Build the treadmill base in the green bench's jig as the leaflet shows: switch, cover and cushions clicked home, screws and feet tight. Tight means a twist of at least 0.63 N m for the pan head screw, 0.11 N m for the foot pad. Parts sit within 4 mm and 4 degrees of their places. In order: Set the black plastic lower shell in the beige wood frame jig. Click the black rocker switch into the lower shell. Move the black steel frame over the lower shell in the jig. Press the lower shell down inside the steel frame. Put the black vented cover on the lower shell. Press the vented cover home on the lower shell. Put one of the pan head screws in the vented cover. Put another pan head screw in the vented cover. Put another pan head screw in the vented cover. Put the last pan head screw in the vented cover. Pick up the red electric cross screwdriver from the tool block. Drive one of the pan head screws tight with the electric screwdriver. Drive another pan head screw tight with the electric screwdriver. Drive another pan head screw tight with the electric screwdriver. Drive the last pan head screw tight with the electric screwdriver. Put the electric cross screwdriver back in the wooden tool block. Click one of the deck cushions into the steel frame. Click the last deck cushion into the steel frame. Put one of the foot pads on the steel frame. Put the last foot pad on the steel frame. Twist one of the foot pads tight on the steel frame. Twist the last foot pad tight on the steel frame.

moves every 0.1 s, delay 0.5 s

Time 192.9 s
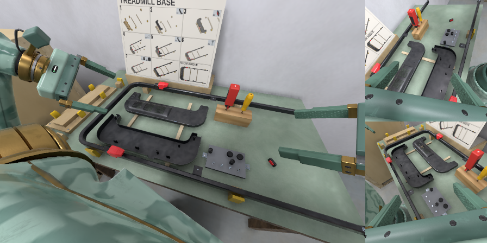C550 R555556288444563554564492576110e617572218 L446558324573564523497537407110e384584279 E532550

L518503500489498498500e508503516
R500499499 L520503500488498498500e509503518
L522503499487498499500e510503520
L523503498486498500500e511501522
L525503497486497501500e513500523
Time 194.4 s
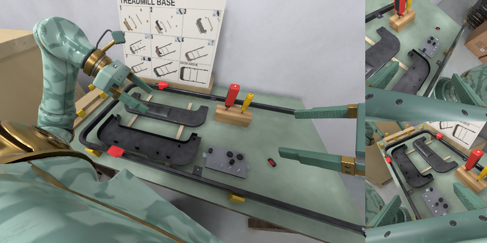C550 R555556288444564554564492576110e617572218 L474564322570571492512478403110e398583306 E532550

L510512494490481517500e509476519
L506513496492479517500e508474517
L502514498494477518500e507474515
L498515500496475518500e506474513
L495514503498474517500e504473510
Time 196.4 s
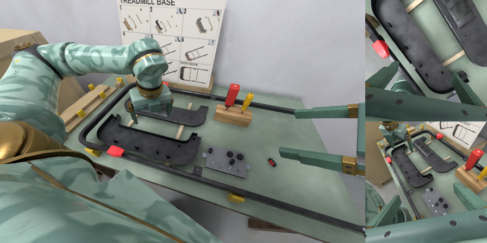C550 R555555288444563554564492576110e617572218 L469588326483598510588511547110e407538329 E532550

L483502503507483503500e495495497
L485501502506485503500e496495497
Re500499498 L487502501505487503500e497495497
L490501501504490502500e497496497
L492501501503492501500e497498497
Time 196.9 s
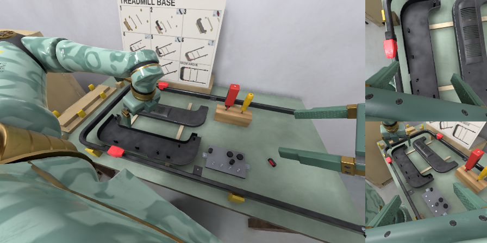C550 R555556288444563554564492576110e617572218 L457591329468594513558509581110e403532326 E532550

L494500501502494501500e498498498
L496500500502496501500
hold
hold
L502506501
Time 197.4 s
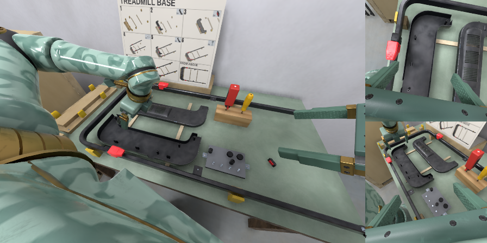C550 R555556288444564554564492576110e617572218 L450592331460591513534502594110e401530324 E532550

L504514502
L508525505
L512533507499501500500
L515541508
L516544509500501499460
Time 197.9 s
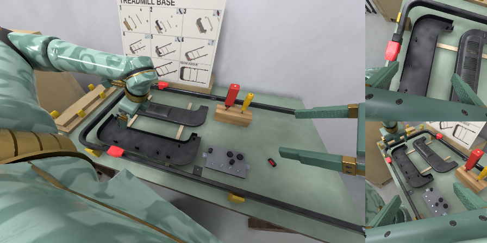C550 R555555288444563554564492576110e617572218 L448592331458590513528500596110e400529324 E532550

L516544509500500499460
L515539508500500499460e522517511
L511529506500500499470e518510508
L507518504e510507504
L503509502
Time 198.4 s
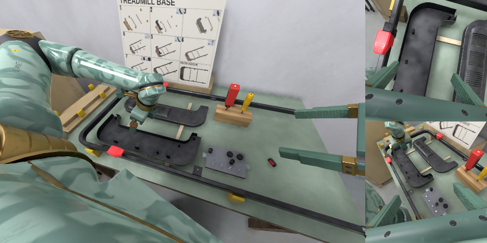C550 R555555288444564554564492576110e617572218 L453606334457590512529501596110e408534329 E532550

hold
hold
hold
hold
hold
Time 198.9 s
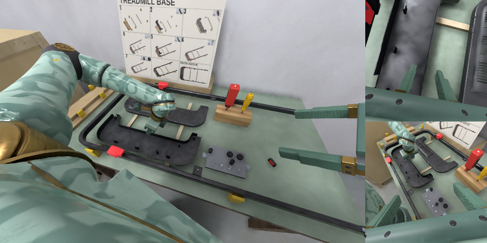C550 R555556288444564554564492576110e617572218 L459624337457590512529501596040e418541335 E532550

L500499499
hold
hold
L500499500
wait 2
L498503500
L496508500
L493514501
L491517502
L490518502
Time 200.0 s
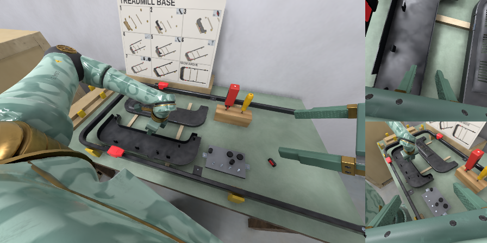C550 R555556288444563554564492576110e617572218 L460624338458590512529501596040e419542335 E532550

L492517502
L494513501
L495508501
L497504500
hold
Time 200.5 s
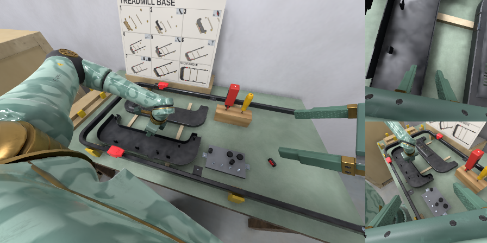C550 R555556288444563554564492576110e617572218 L457630338458590512529501596040e418545334 E532550

hold
L500499500500500500460
hold
hold
hold
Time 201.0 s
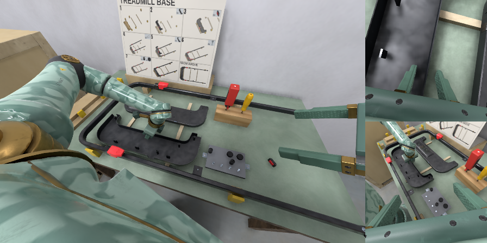C550 R555556288444563554564492576110e617572218 L454636339458590512529501596040e416548333 E532550

hold
hold
R506504498499502500500 L500491499
R513509496498505499500 L500481499
R524516492497509499500 L501470499
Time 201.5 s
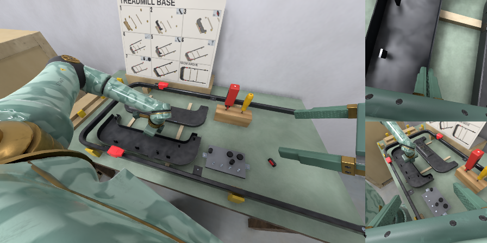C550 R555556288444563554564492576110e617572218 L454636339458590512529501596002e416548333 E532550

R533522490495513499500 L501465499500500500500
R540527487494515498500e504505457 L503471499
R543530484493516498500e502503454 L507480498
R544532482493517498500e500500451 L513480496
R544532480493518498500e498496451 L519473494
R541531477493517498500e496493453 L522468493500500500500e517483505
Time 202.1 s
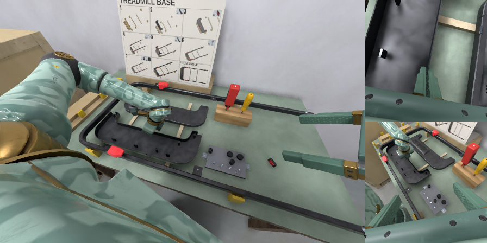C550 R560559286448565556569494572110e619573211 L454629339458590512529501596003e414544333 E532550

R540531475492517498478e494491454 L521469493e517482506
R539532474492517498500e491490457 L516476495
R538533473493518497460e489491459 L510485496
R537533472493517497462e487494464 L504492498
R536533472493517498479
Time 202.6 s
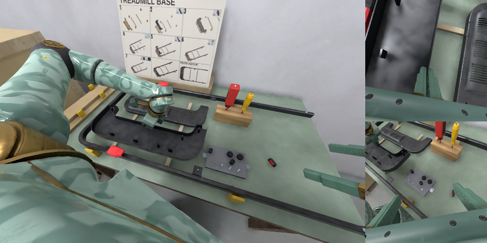C550 R580573279465572560586499552110e619574187 L458617338458590512529500596003e416538333 E532550

R534531473493517498500
R530529474493515498500 L500500499
R523521481495511499500
R515514487496508499500
R508507493
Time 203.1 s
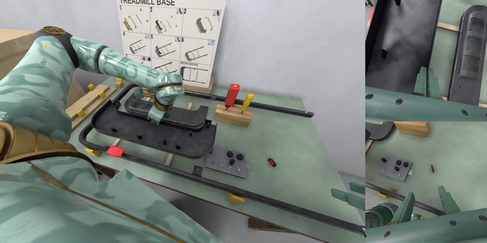C550 R602591265487581557598501521050e614570165 L466605335458590512529500596003e421532335 E532550

hold
hold
hold
B499504503
B498514511
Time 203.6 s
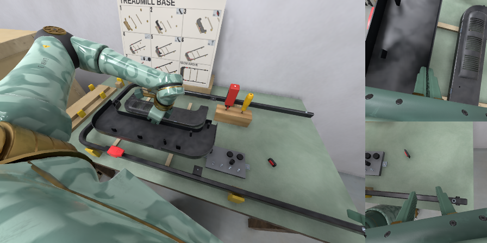C550 R616604254501586551600500498040e608572156 L467605335458590512529500596003e421533335 E532550

B496526522
B495534529
R497499501 L497500501 B494534529
B496527522
B498514511
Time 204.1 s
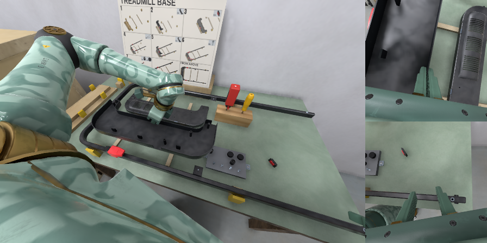C550 R616605254502587550600499497040e607571155 L466605335458590513529500596003e422533336 E532550

hold
hold
hold
hold
R499499500
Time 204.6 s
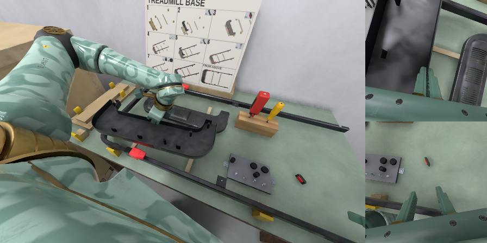C550 R617605254503587550600499497040e609572155 L467606335459590512529500596003e424533335 E532550

hold
hold
hold
hold
L496499503500503500500
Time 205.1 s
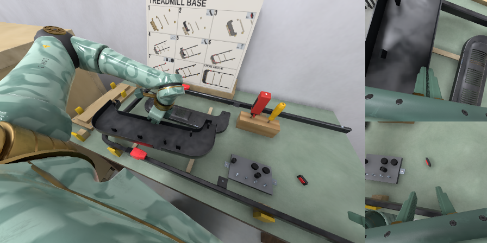C550 R617605254502587550600499497040e608572156 L467606335458590512529500596003e422533335 E532550

L490499508500506500500
L482500517499510500500
L475500524499514500500
L469499528500518501500
L466499529500519501500
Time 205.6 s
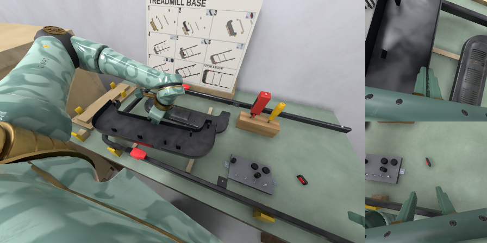C550 R617605254502587550600499497040e608572156 L466605335458590513529500596003e422533335 E532550

L464499527500519500500
L463499526500519500500
L463499525500519500500
L463499525501519501500
L463499526501519501500
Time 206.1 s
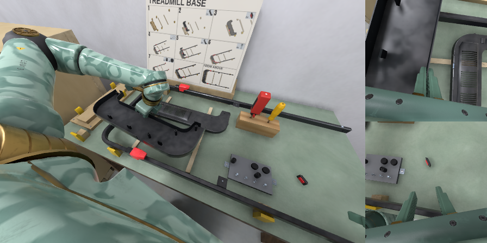C550 R617605254502587550600499497040e608572156 L455606346463590522553501585003e409532330 E532550

L463498527500519501500
L464498528500519501500e480512472
L465498528501518501500e484507476
L465498528501518501500e487504480
L464499528501519501500
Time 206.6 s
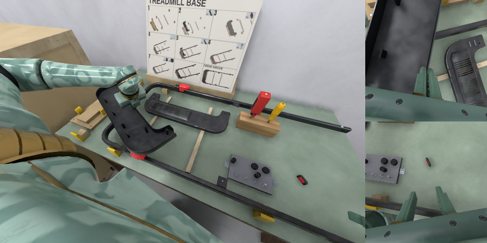C550 R617605254502587550600499497040e608572156 L438606359473591532577500564003e388539314 E532550

L465501528501519501500
L466503527501519500500
L467508526500519500500
L468513525501519501500
L469517525501519501500
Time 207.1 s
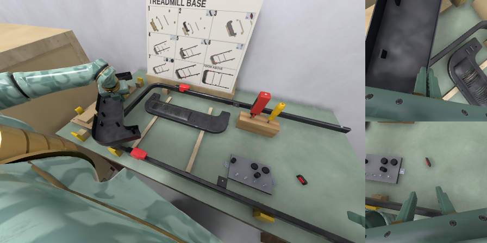C550 R617605254502587550600499497040e608571156 L419606375488591540596500529003e379545300 E532550

L469518524500519501500
L470517523500518500500
L473515521501516501500
L479511516501512501500
L486506511501507501500
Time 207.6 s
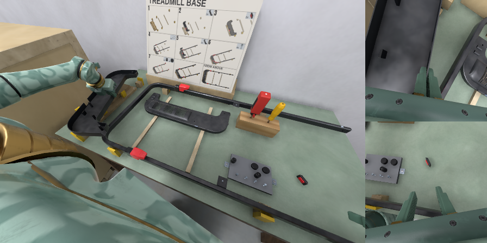C550 R617605254502587550600499497040e608572156 L402612388504591542600499493003e377546298 E532550

L492503506501503501500
hold
L499499501
hold
hold
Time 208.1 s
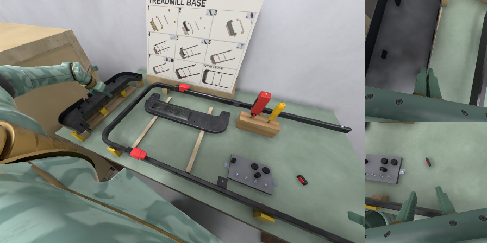C550 R617605254502587550600499497040e608572156 L389620398517590539593498464003e384543308 E532550

hold
L500501500501501500500
L500505501
L500509501
L501511501
L500512501
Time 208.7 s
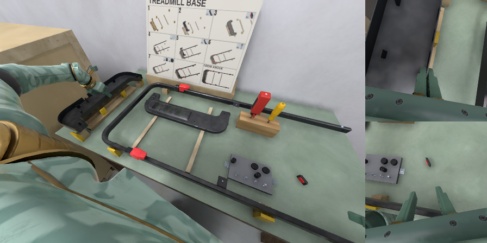C550 R617605254502587550600499497040e608572156 L388621399517590540593499463003e386543311 E532550

L499512500
L499510500e504506503
L500507499
L500504499
L500501501500500501500
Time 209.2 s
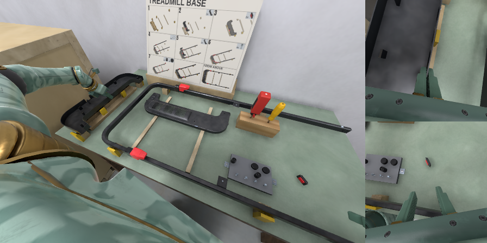C550 R617605254502587550600499497040e608572156 L388625400517590540593499462003e388544313 E532550

hold
hold
L500500500501500500533
hold
hold
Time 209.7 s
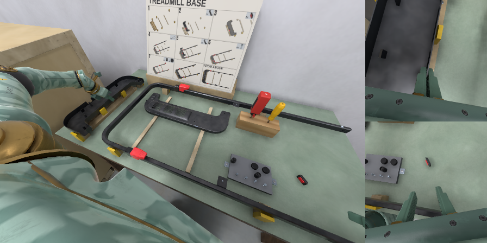C550 R617605254502587550600499497040e608572156 L388629400517590540593499462003e390546315 E532550

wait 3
L499495498
L498490495
L497484492
L497482491
L503486492
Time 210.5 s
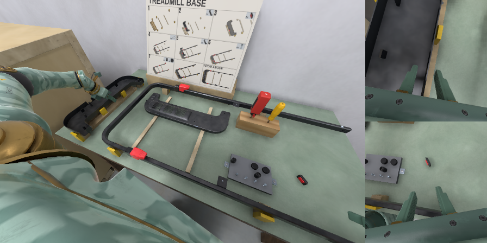C550 R617605254502587550600499497040e608572156 L388629400517590541593500462036e389546315 E532550

L511492492499499500500
L523494488499497500500
L532493483499496500500
L539490479499496500500
L543490478499496500500
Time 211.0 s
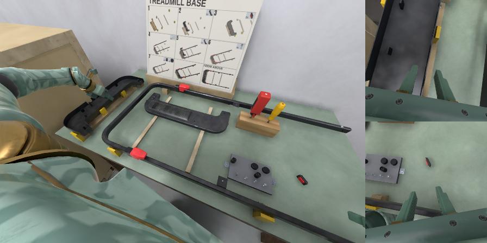C550 R617605254502587550600499497040e608572156 L387623397517590541593500462036e385544310 E532550

L545490477499495499500
L544490477498495499500
L541491479498495500500
L536492481498496500500
L528494486499497499500
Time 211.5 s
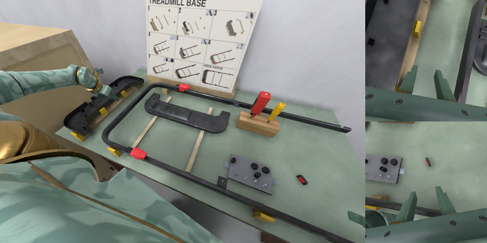C550 R617605254502587550600499497040e608572156 L402619389514590541595500467036e380543302 E532550

L518496490499498499500
L509498495
hold
hold
hold
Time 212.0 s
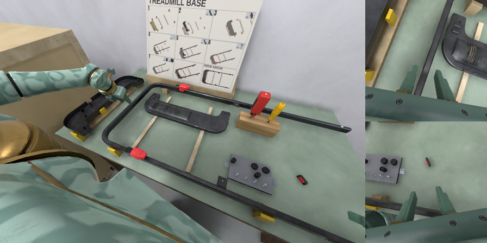C550 R617605254502587550600499497040e608571156 L422614378511591540597499476036e378542299 E532550

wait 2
B501495500
B502486500
B504475500
B505466500
B507457500
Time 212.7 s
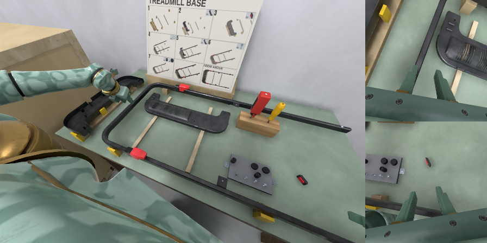C550 R617605254502587550600499497040e608572156 L426613377511591539597499477036e378542300 E532550

B508449500
B509443500
B510438499
B511435499
B511433500
